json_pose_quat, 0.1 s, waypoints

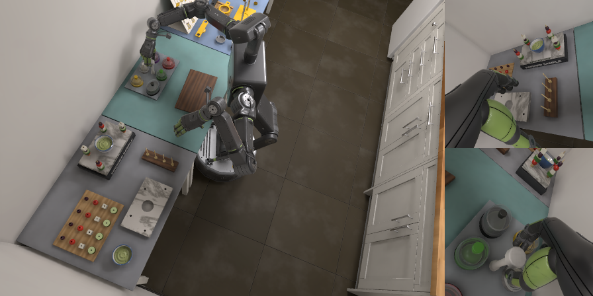R 554 -207 126, -1 0 -100, 33 94 -1, 38, tips 15 20 124, 23 73 125, 6 73 125, -10 41 66, -21 40 59. L 292 368 387, 0 -1 -100, -98 -19 0, 96, tips 15 12 123, 21 -106 124, 4 -106 125, -13 -107 122, -28 -104 102. Base. Camera 278 1006 1593, -11 -41 -91, -99 -2 12
{"right": {"position": [0.554, -0.207, 0.126], "rotation": [0.007, -0.168, -0.986, 0.002], "gripper": 0.038, "thumb": [0.015, 0.020, 0.124], "index": [0.023, 0.073, 0.125], "middle": [0.006, 0.073, 0.125], "ring": [-0.010, 0.041, 0.066], "little": [-0.021, 0.040, 0.059]}, "left": {"position": [0.292, 0.368, 0.387], "rotation": [0.004, 0.773, -0.634, 0.003], "gripper": 0.096, "thumb": [0.015, 0.012, 0.123], "index": [0.021, -0.106, 0.124], "middle": [0.004, -0.106, 0.125], "ring": [-0.013, -0.107, 0.122], "little": [-0.028, -0.104, 0.102]}, "base": [0.000, 0.000, 0.000]}

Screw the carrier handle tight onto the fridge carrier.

{"right": {"rotation": [0.003, 0.110, -0.994, 0.003], "gripper": 0.037, "middle": [0.007, 0.073, 0.125], "ring": [-0.010, 0.041, 0.064], "little": [-0.021, 0.039, 0.060]}, "left": {"position": [0.292, 0.369, 0.386], "rotation": [0.003, 0.773, -0.634, 0.001]}}
